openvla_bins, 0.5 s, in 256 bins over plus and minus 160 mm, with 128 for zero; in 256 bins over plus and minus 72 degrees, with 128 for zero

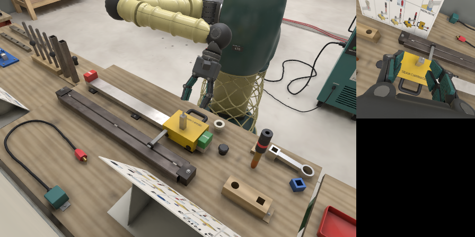R 61 -67 848, -34 92 20, -84 -39 38, 64. Base. Camera 1611, 1 -70 -71

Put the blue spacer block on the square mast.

221 106 122 129 116 116 147 128 128 128
